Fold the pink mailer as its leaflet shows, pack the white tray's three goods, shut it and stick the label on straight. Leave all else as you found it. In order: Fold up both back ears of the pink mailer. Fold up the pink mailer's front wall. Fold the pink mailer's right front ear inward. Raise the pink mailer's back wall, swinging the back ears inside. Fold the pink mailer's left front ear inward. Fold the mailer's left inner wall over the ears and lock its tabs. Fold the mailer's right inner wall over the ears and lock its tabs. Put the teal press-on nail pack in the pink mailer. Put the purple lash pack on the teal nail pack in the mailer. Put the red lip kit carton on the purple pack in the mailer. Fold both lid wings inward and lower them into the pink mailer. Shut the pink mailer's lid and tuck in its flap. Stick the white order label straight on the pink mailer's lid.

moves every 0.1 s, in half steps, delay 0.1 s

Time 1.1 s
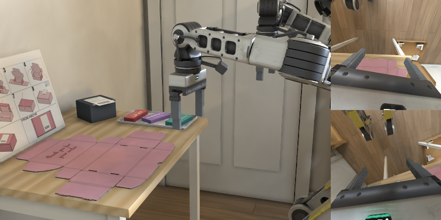C517 R580579582500600500448500415110e605534649 L512589501500600500448500415110e567543455

hold
R500496500 L500496500
R500484500e500484500 L500484500e500484500
R500468500e500466500 L500468500e500466500
R500454500e500456500 L500454500e500454500
R500446500e501452498 L500446500e499452502
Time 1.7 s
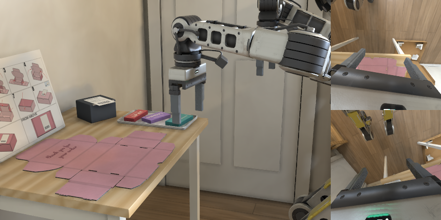C517 R580574582500600500448500415110e605530649 L512584501500600500448500415110e567539455

R500448500e501454498 L500448500e500454500
R500456500e500458500 L500456500e500456500
R500460500e500458500 L500460500e500458500
R500462500e500458500 L500460500e500458500
R500460500e500458500 L500458500e500458500
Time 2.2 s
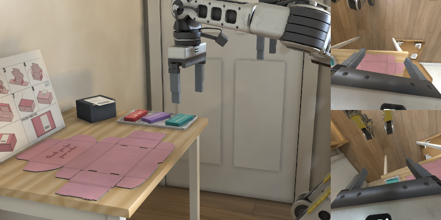C517 R579561582500600500448500415110e606518648 L512571501500600500448500415110e567527456

R500460500e500460500 L500460500e500460500
R500468500e499464502 L500470500e500466497
Re499478502 L500486500e500478497
R500498500
hold
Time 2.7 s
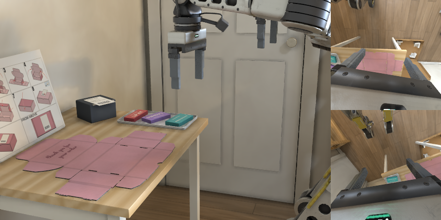C517 R580554582500600500448500415110e605508649 L512564501500600500448500415110e567518455

hold
hold
hold
R501500498
R504500495497504497500
R509502486491510495500e502502504
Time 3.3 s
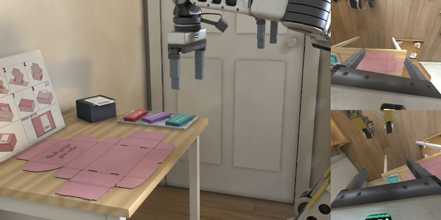C517 R580554582500600500448500415110e605509649 L512564501500600500448500415110e567518455

R512506479484514491500e505502509
R518506473479520488500e505502509
R522504464476528482500e505504509
R525502455472534477500e507502511
R527496449468540473500e507506514
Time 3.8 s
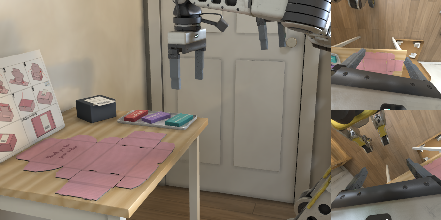C517 R584555575510598482432493427110e606509651 L512564501500600500448500415110e567518455

R525488445465548468500e509508518
R523482441461554459500e510508519
R516470438459560452500e511506517
R507460438460566445500e513508522
R494450442459572437500e515510523
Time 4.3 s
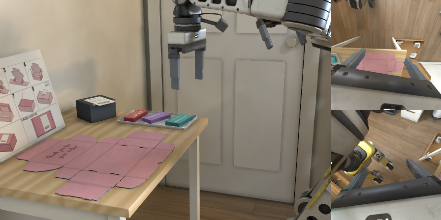C517 R590551561523581446407502464110e609511655 L512564501500600500448500415110e567518455

R477442449458578428500e516512524
R458438460458582420500e516514524
R438440474457582411500e518512525
R417446493456584406500e519510524
R399456514455586402500e521514525
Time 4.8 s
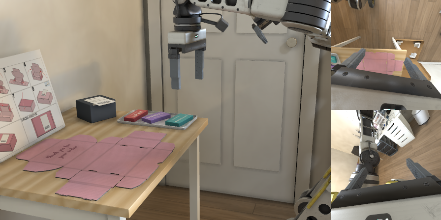C517 R579535548507535406433571521110e613513661 L512564501500600500448500415110e567518455

R385472537453588398500
R379496560451588396500
R381520583450588395500
R390546603448588397500
R405570619449588399500
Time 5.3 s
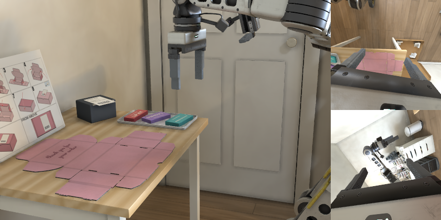C517 R549533563450514415534594495110e618516667 L512564501500600500448500415110e567518455

R426592629450590404500
R453608633451590409500e521512518
R481620635454590415500e521510518
R509622633460588420500e521510515
R535620623468586426500e520508514
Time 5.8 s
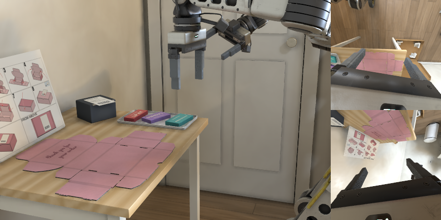C517 R535560598420545461554528421110e624520673 L512564501500600500448500415110e567518455

R555614612473582433500e520508514
R570602598478578439500e517506511
R578590584483572446500e515508510
R583576572489564451500e515504507
R582560558492556457500
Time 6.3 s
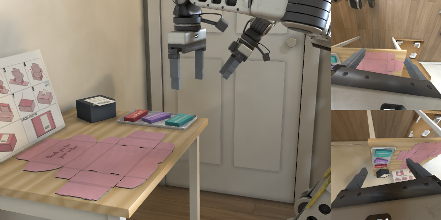C517 R552588625443582499490492401110e630523676 L512564501500600500448500415110e567518455

R576546546497548463500
R567536535499540470500
R556526526499532476500
R541518519500524482500
R527510512500514487500
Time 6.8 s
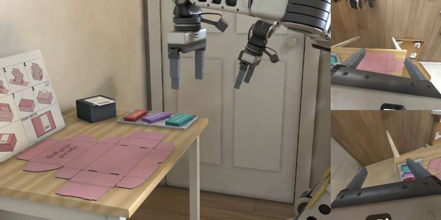C517 R571599635472595513452498412110e633524678 L512564501500600500448500415110e567518455

R513504506501506493500
hold
hold
hold
L500502500
L500508500501498498500
